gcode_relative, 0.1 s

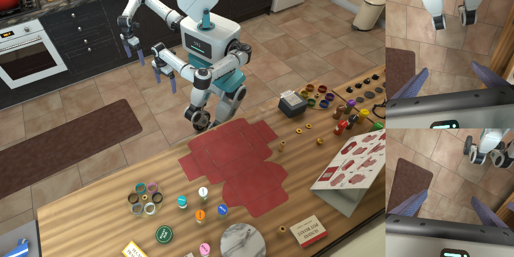R 348 -370 195, 0 0 -100, 0 100 0, 128. L 366 -71 148, 0 0 -100, 0 100 0, 128. Base. Camera 1009 856 1166, -40 -46 -80, -68 73 -7

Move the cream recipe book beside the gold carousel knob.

M100 (base) 31.3 0.9 3.5
